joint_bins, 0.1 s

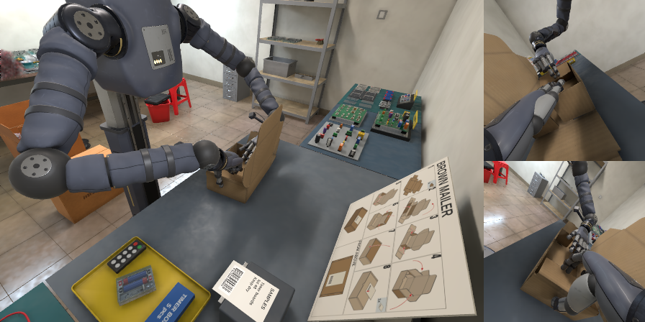R joints 29 50 -57 110 84 -48 -48, 395 -104 64, 2 17 -98, 10 98 17, 56, tips 15 11 125, 24 82 125, 7 82 126, -10 41 66, -21 39 60. L joints 47 42 -83 80 132 -50 -91, 421 94 7, -16 -36 -92, 3 93 -37, 29, tips 56 -104 74, 27 -143 97, 4 -153 102, -17 -144 98, -40 -123 85. Torso joints 767. Base. Camera 630 -656 557, -26 77 -58, 94 35 5

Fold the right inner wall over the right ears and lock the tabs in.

130 126 126 128 123 125 133 146 128 128 128 128 128 128 128 128 128 128 128 128 128 128 128 128 128 128 128 128 128 128 85 127 128 129 128 128 128 128 128 128 128 128 128 128 128 128 128 128 128 128
